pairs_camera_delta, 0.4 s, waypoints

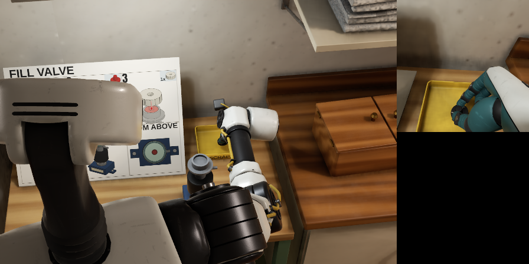R 66 11 1589, -45 55 70, 23 -69 69, 1, tips 15 35 124, 16 57 126, 7 45 63, -10 43 56, -22 42 50. Base. Camera 1187, 0 -70 -71

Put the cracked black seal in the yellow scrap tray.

position x=+2 y=+15 z=+16 rotation rx=+0.2 ry=+0.2 rz=+0.0 grip=-1 thumb thumb_x=+0 thumb_y=+2 thumb_z=-1 index index_x=+0 index_y=-2 index_z=-1 middle middle_x=+0 middle_y=-1 middle_z=+0 ring ring_x=+0 ring_y=-1 ring_z=+0 little little_x=+0 little_y=+0 little_z=+0 | base forward=+0 left=+0 turn_left=+0.0
